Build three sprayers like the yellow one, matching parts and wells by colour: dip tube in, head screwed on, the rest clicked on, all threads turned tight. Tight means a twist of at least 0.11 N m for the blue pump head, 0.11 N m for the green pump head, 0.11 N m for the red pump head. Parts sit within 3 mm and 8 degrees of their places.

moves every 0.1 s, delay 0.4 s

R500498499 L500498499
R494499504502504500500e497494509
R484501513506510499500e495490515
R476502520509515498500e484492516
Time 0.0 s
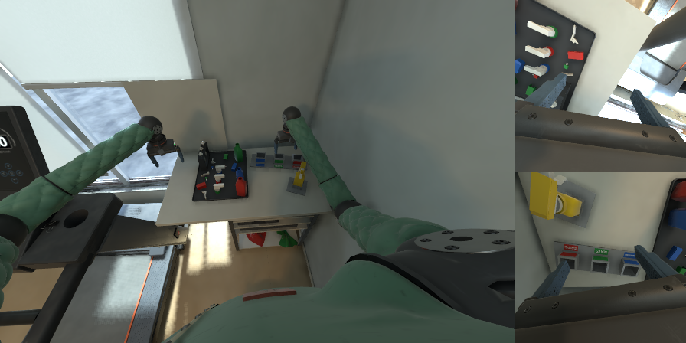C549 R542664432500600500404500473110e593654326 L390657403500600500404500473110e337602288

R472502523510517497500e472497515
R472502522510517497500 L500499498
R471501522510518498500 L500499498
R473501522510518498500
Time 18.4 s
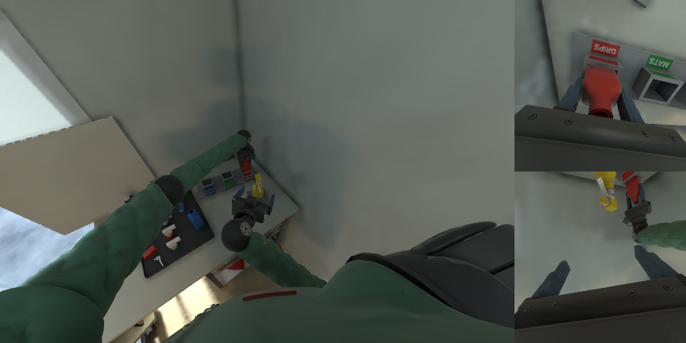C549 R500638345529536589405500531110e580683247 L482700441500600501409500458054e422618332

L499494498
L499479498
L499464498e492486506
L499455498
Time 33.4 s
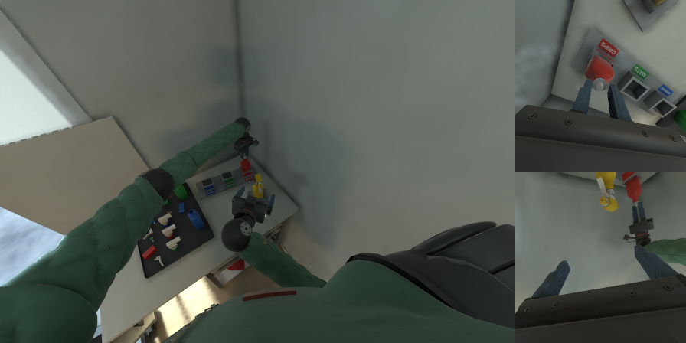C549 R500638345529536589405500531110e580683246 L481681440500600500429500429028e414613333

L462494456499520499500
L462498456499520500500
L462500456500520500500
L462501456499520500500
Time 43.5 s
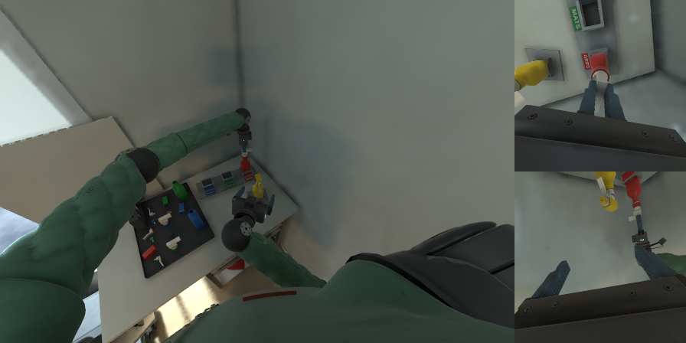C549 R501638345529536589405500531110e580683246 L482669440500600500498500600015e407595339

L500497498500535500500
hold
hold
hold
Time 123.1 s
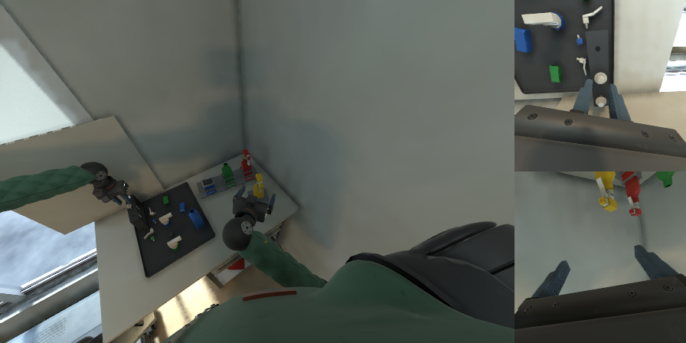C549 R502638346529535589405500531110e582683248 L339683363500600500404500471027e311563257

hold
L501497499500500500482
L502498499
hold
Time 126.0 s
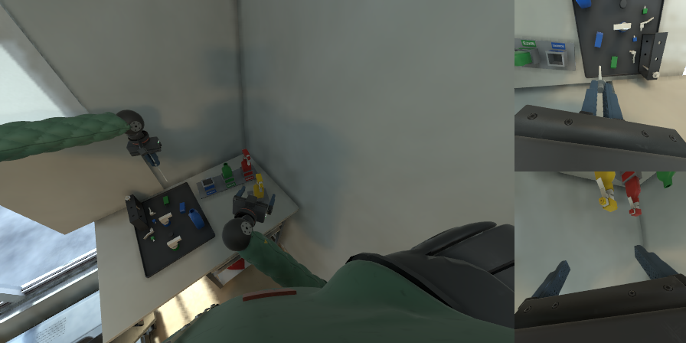C549 R501638345529535589405500531110e582683247 L387641389500600500404500473011e322548285

L551494529e537504543
L551496528e538506541
L551499528e540508540
L551499529e543508539
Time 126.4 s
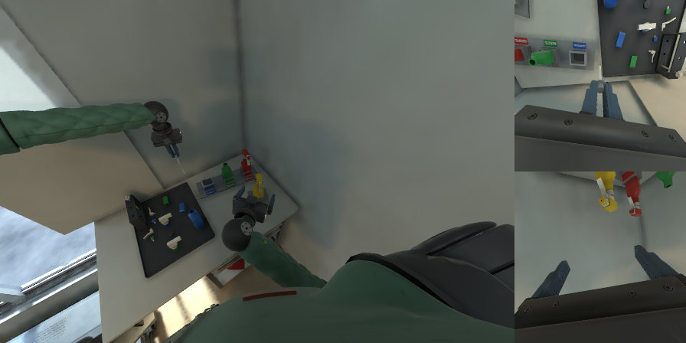C549 R501637345529535589405500531110e581683247 L407639401500600500404500473011e333548301

L551501528e546509539
L550503527e546510535
L546506525e544513532
Re497500504 L539509522e541514527
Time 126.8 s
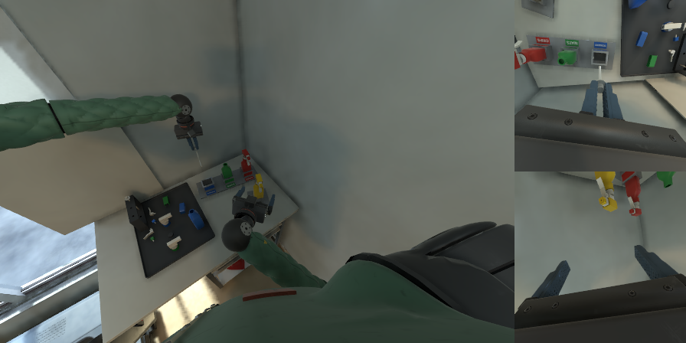C549 R501638345529535589405500531110e581683247 L428639412500600500404500473011e348549316

L530515516
L520514511
L510512503
L503503500
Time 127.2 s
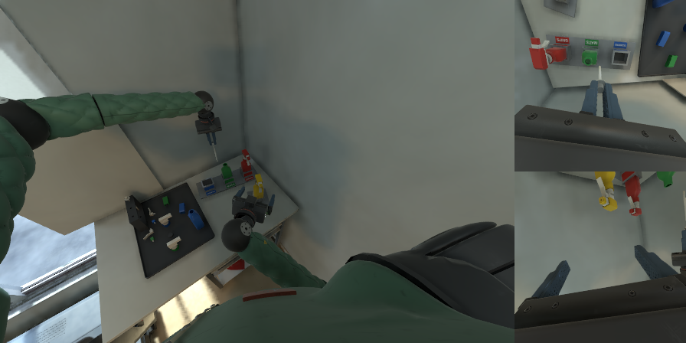C549 R501637345529536589405500531110e580682247 L446640423500600500404500473011e364550329

hold
hold
L500499499
hold
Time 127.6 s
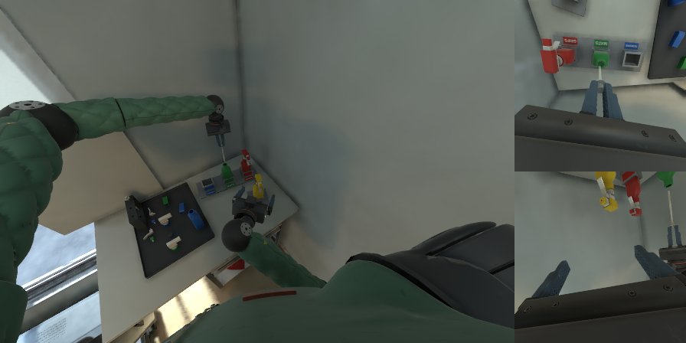C549 R501638345529536589405500531110e580683246 L454646427500600500404500473011e374556334

L500499499
L499499499
hold
hold
hold
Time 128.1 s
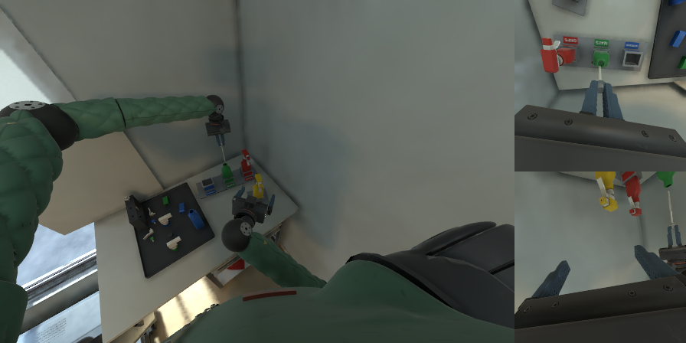C549 R501638345529536589405500531110e580683246 L454646427500600500404500473011e374556335

L500503498498500500500
L500508498497500499500
L500515498497500499500
L500519499
L500530499e511519504
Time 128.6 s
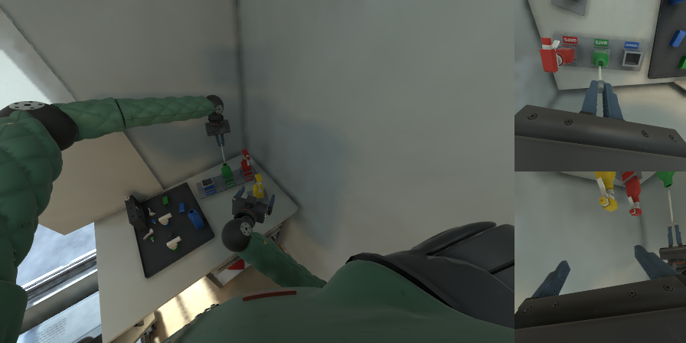C549 R501638345529536589405500531110e580683246 L453647427500600500404500473011e374556335

L500540498e513524504
L500547498e515531504
L499550499e516534503
L500546499e517532503
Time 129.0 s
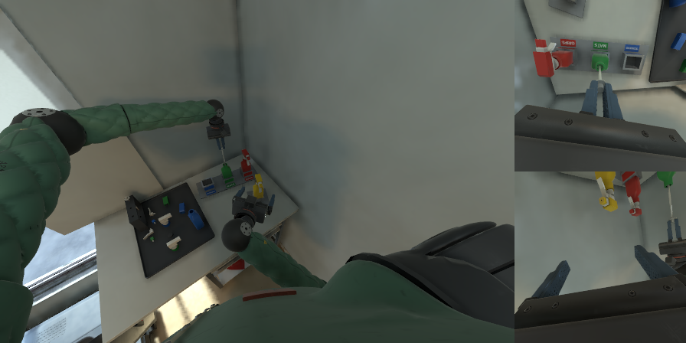C549 R501638345529536589405500531110e580683246 L453654427501600496404500473011e375561335

L500534499
L500521498
L500513498
hold
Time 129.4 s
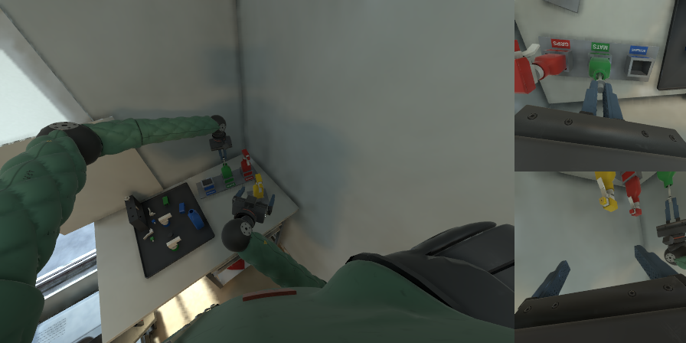C549 R501638345529536589405500531110e580683246 L453674427501600496404500473011e379570336

hold
hold
hold
hold
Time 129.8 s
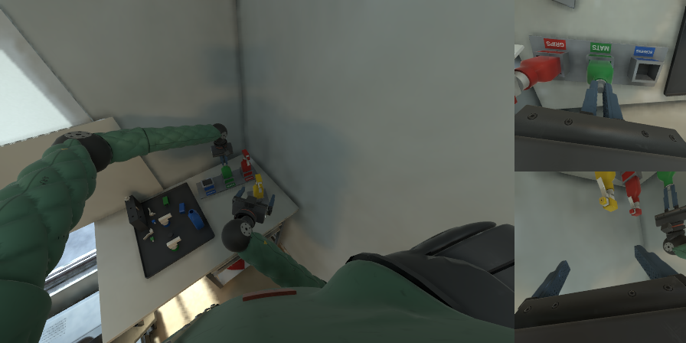C549 R501638345529536589405500531110e581683246 L453683427501600496404500472011e382577336

hold
L500498498
hold
hold
hold
L500498499500500500517
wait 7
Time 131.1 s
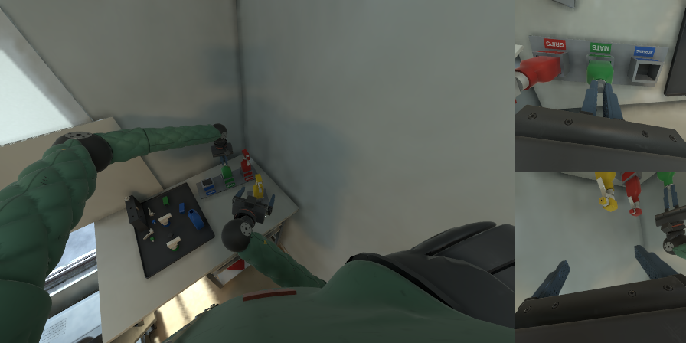C549 R501638345529536589405500531110e581683246 L453683427501600496404500473011e382577336

L499492496500501500500
L497480491500504500500
L491472482501507500500e481484494
L484474469501511500500e470483487
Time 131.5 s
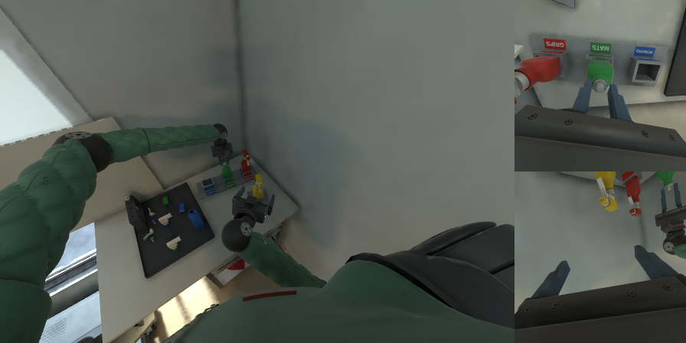C549 R501638345529536589405500531110e581683246 L453683427501600496404500473028e382577336

L479482458500513500503e463487480
L475487452500515499500e460490476
L474491450500515499500e460491474
L474493449500516500500e462490473
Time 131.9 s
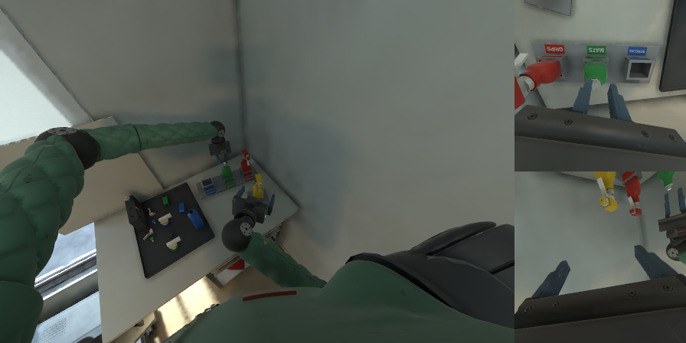C549 R501638345529536589405500531110e580683246 L451675422501600497402500479028e376573334

L475496449500516500500e465494472
L475497449500516500500e466496470
L476499449500515500500e467496469
L476501449500515500500e469496469
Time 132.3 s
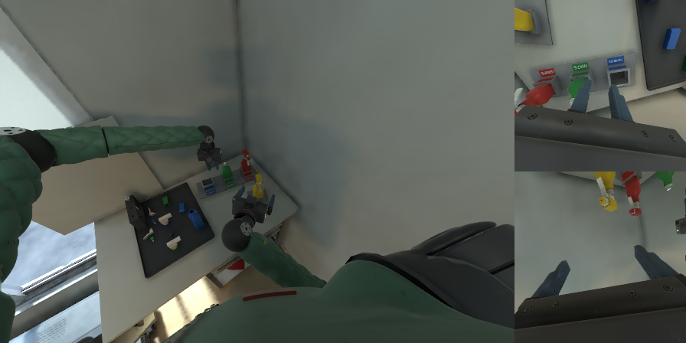C549 R501637345529535589405500531110e581683247 L441670404501600498400501500031e359566325

L476501449500515500500e470495468
L475502449500516500500
L476504449500516500500
L476506451500515500500
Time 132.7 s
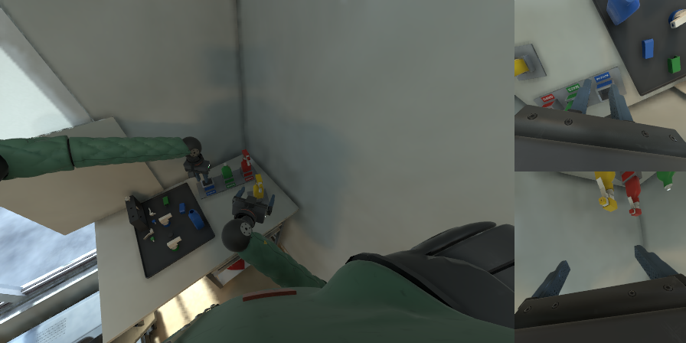C549 R501638345529535589405500531110e581683247 L430671384500600499402501522031e344563312

L476508450499515500500e476498465
L477509451500515500500
L477511451500515501500
L477514452500515501500
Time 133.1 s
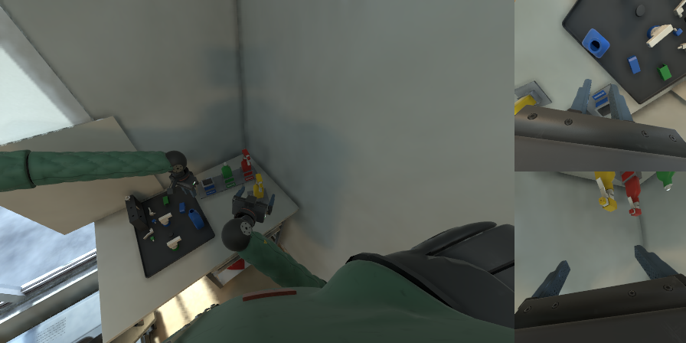C549 R501637345529535589405500531110e581683247 L420672364501600499410501543031e331560298

L478517454500515500500e484504466
L478521455500515500500e485507465
L482524461500514500500e487518464
L485528467500513500500e491522470
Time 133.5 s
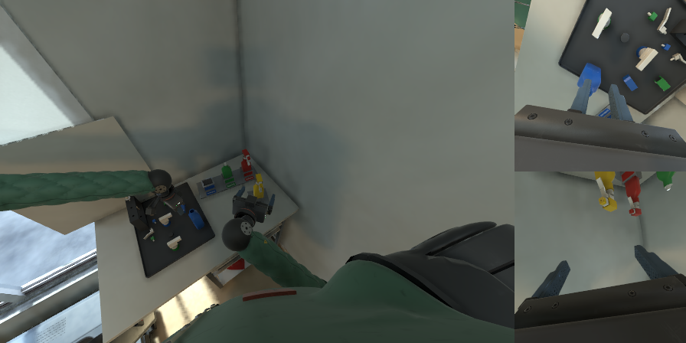C549 R501638346529535589405500531110e581683248 L409677345500600500421500561031e321560283

L489529475500511501500
L494527486500510501500
L498520494500507500500
L500510498
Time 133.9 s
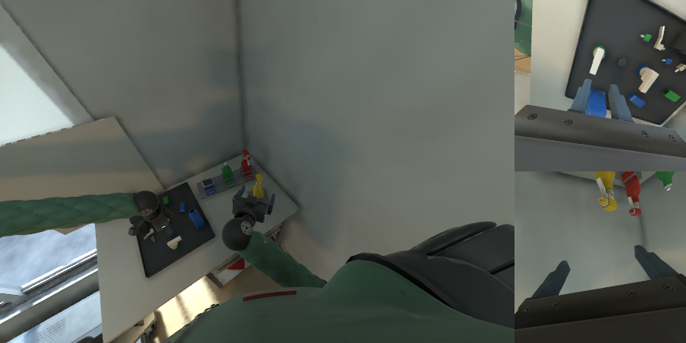C549 R501638346529535589405500531110e581683248 L401686328500600500435500576031e314564268

hold
hold
hold
hold
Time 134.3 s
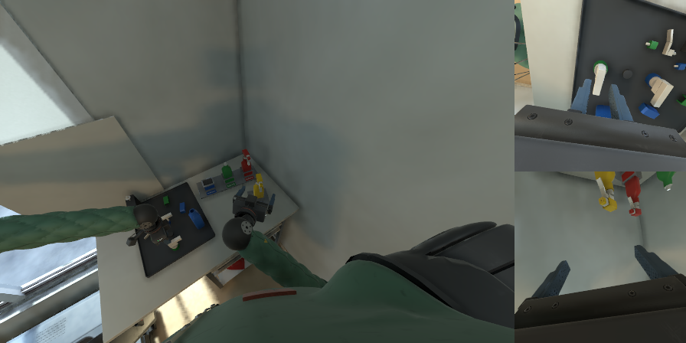C549 R501638346529536589405500531110e582683248 L398696323500600500445500583031e313569263

hold
L503498500
hold
hold
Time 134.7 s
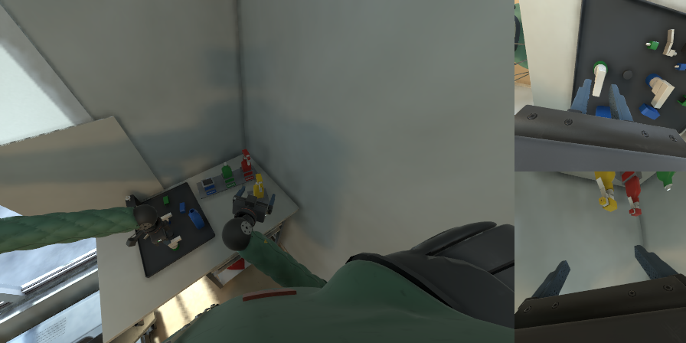C549 R501638346529535589405500531110e581683248 L398696323500600500445500583031e313570263

L501499499
hold
L501500499
L501508500
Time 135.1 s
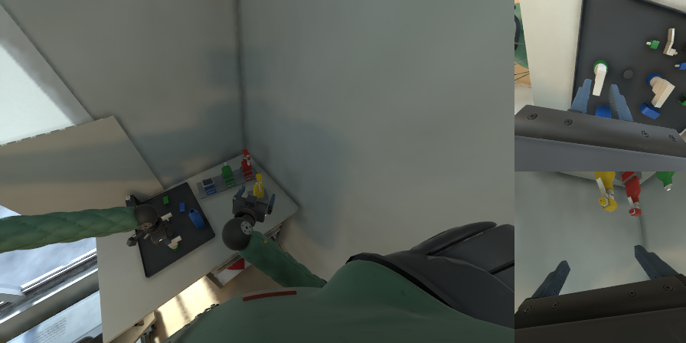C549 R501638346529535589405500531110e581683248 L398696323500600500445500583031e313570263

L501517500
L501522500
L501521500e506511510
L501518499e506509510
L501514499
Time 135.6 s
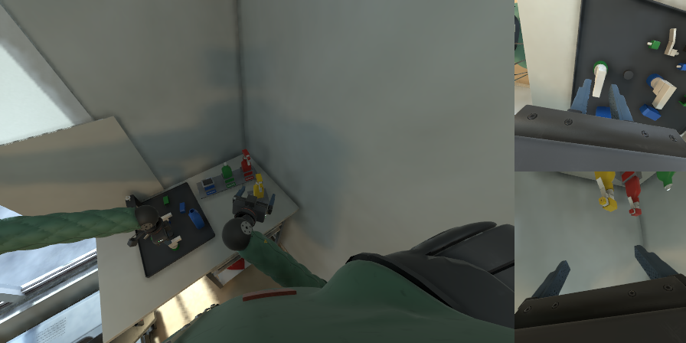C549 R501638346529535589405500531110e581683248 L398699323500600500445500583031e314571264

L501507499
hold
hold
L501498499500500500479
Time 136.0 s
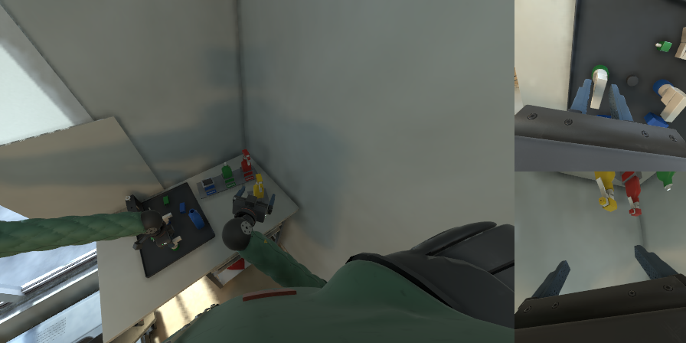C549 R501638346529536589405500531110e582683248 L398708323500600500445500583031e316575267

hold
hold
hold
hold
hold
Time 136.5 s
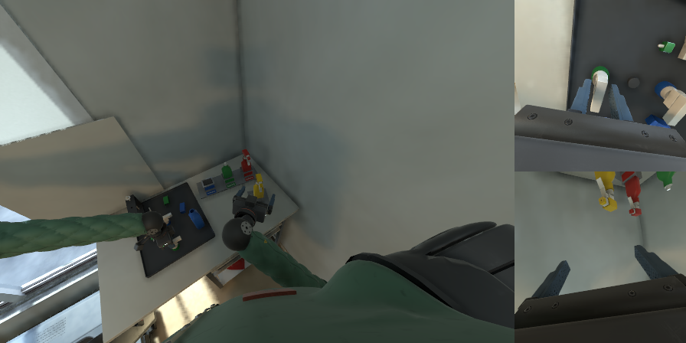C549 R501638346529535589405500531110e582683248 L398709323500600500445500583031e316576267

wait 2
L502480500501501501500
L502460501501502501500
L504446504500504500500e492472492
L506444508499506500500e495470499
L510443515499506500500e497471504
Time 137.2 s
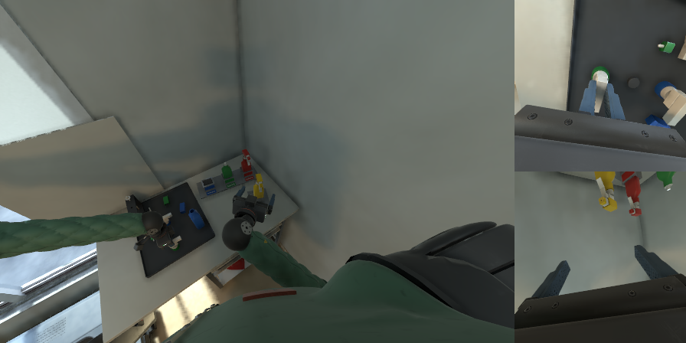C549 R501638346529535589405500531110e581683248 L398709323500600500445500583015e316576267

L512446521500506500500e502474511
L515452527500506500500
L518455533500507500500
L521460538500507500500
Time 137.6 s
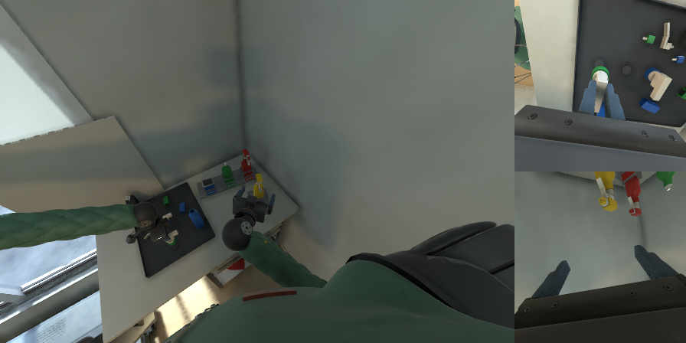C549 R501638346529535589405500531110e582683248 L399691325500600500449500586015e313567264

L523464541500506500500
L524470543500506500500e520486541
L526474546500506500500e523487544
L526479547500506501500e525489544
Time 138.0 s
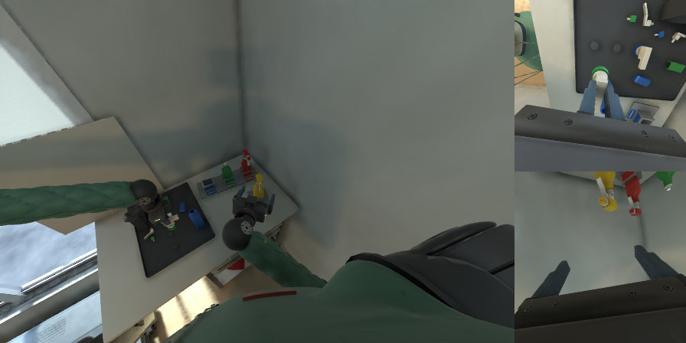C549 R501638346529535589405500531110e582683248 L404671335500600500457500590015e315557270

L527481549501506500500
L527485550501506500500
L527488551501506500500
L527492551500506500500e534501543
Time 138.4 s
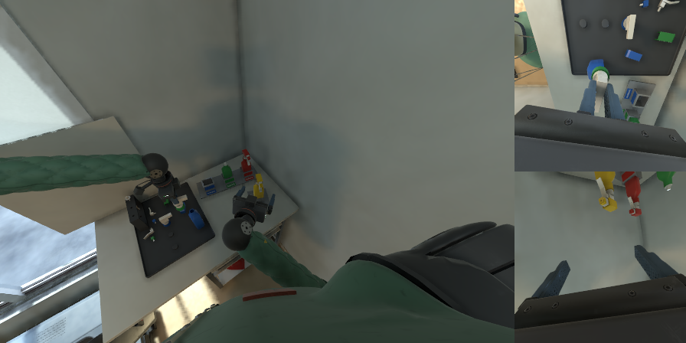C549 R501638346529535589405500531110e581683248 L414658353500600500465500594015e322550285

L527494550500506500500e534502540
L528496551501507500500e537505540
L528500550501507500500e538509538
L528502551501506500500
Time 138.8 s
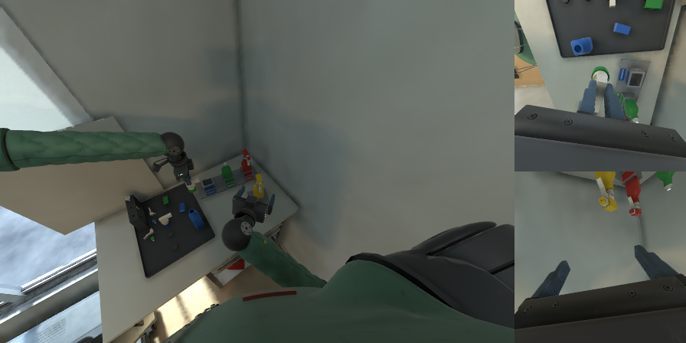C549 R501638345529535589405500531110e581683247 L424652373500600500473500596015e333549301

L527504550501506500500
L527507549501506500500
L526510547501506501500e546517532
L524513543501506501500e546517530
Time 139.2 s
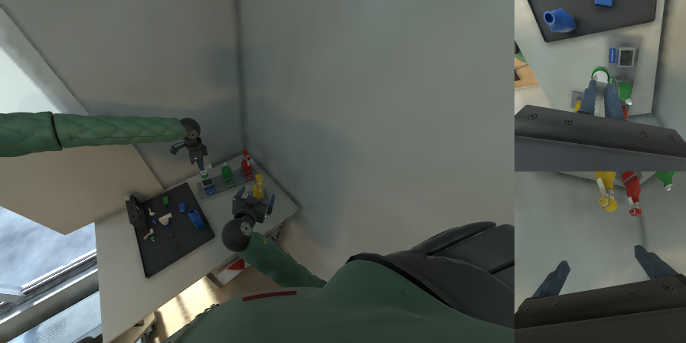C549 R501638345529535589405500531110e581683247 L435652394500600499483501598015e348549316

L520515537501505500500
L515520528501504500500
L509519518501503500500
L503513508
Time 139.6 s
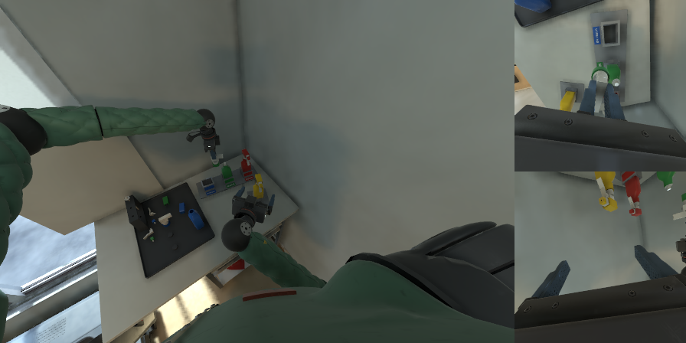C549 R501638345529536589405500531110e581683246 L447655414500600499491501600015e364555329

hold
hold
hold
hold
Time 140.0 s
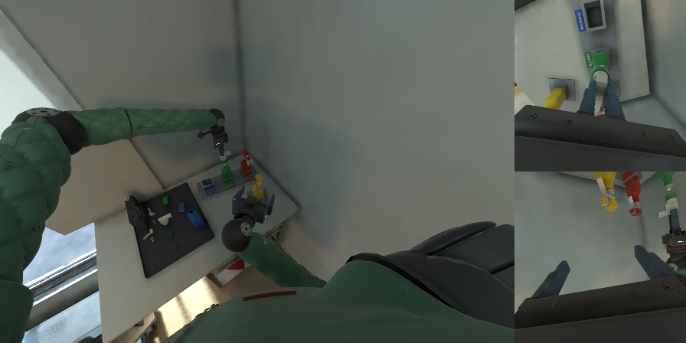C549 R501638345529536589405500531110e580683246 L453662426500600500497500600015e376561336

hold
hold
hold
hold
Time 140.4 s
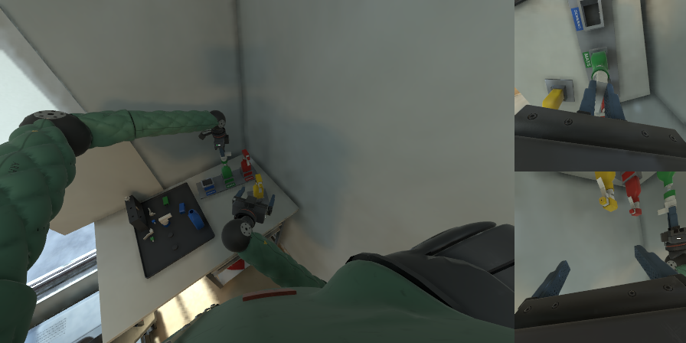C549 R501638345529535589405500531110e581683246 L453664427500600500498500600015e377563336

L500503498
L500508498
L500511498
L500511499
L500511499e509510504
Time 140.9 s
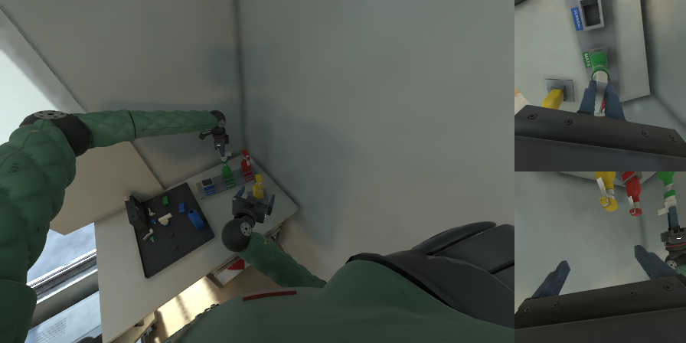C549 R501638345529536589405500531110e581683246 L453664427500600500498500600015e377563336

L501509499500504500500e509508504
L500504499500523500500e508507504
L500504498500543500500e506509502
L500503498500555500500e505509501
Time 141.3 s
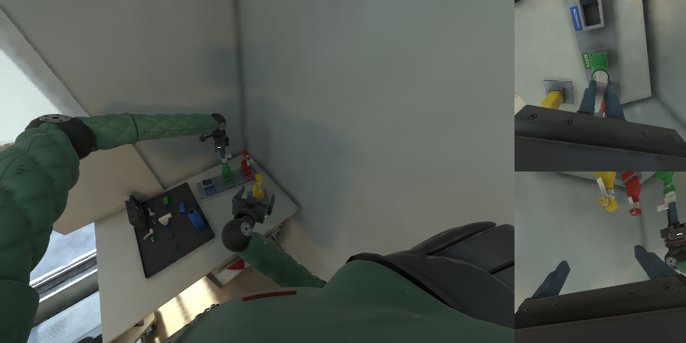C549 R501638345529536589405500531110e581683246 L453668427500600500498500600015e378566336

L500498499500553500500
L500497499501534500500
hold
hold
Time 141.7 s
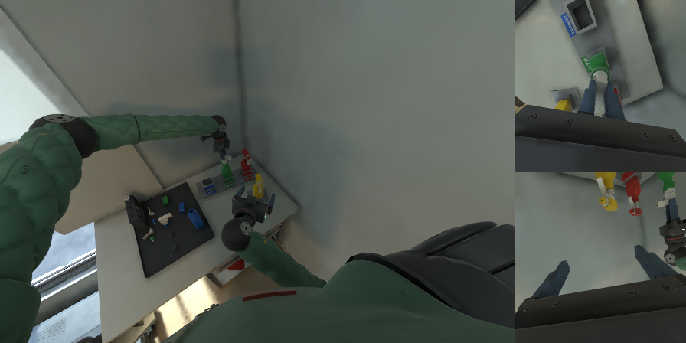C549 R501637345529536589405500531110e580683247 L453671427500600500527500596015e379566337

hold
L500501499
L500504499
hold
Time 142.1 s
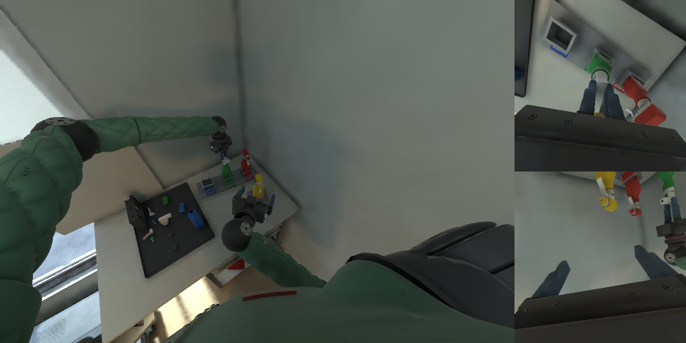C549 R501638345529536589405500531110e580683246 L453671427500600500570500571015e379567336

L500500499500503500500e507503503
L500499499500517500500e507502503
L500499499500533500500
L500499499500541500500
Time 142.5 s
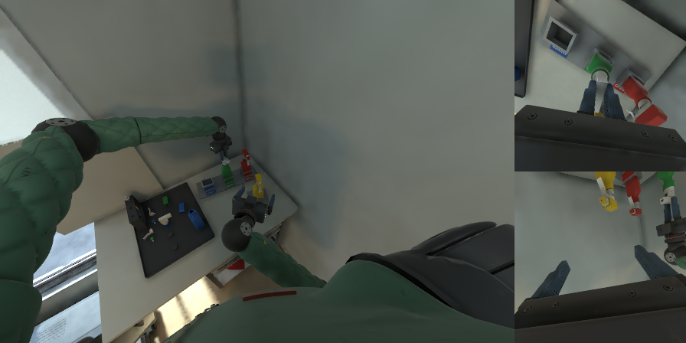C549 R501638345529536589405500531110e580683247 L453672427500600500570500571015e379568336

L500499499500540500537e505505502
L500499498500526500500
L500499498500510500500
L500498499
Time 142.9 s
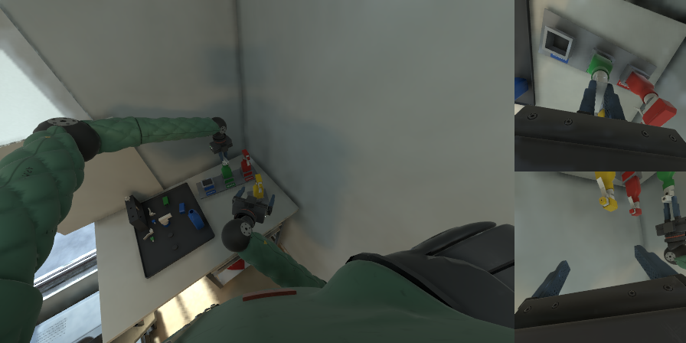C549 R501638345529536589405500531110e581683246 L453673427500600500585500553015e379568336

L500498499501496500540
L500498499501478500540
L500498499500458500535e506504502
L500499499500447500500
